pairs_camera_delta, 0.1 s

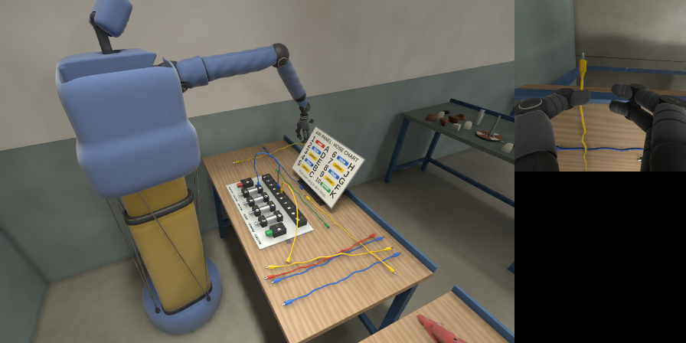R 338 -232 1933, 3 83 56, 38 51 -77, 31, tips 0 -27 158, 15 26 160, -15 26 160. Base. Camera 1847, -2 -82 -57

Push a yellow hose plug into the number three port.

position x=-1 y=+1 z=-1 rotation rx=+0.0 ry=+0.0 rz=+0.1 grip=+1 thumb thumb_x=+0 thumb_y=+0 thumb_z=+0 index index_x=+0 index_y=+0 index_z=+0 middle middle_x=+0 middle_y=+0 middle_z=+0 | base forward=+0 left=+0 turn_left=+0.0
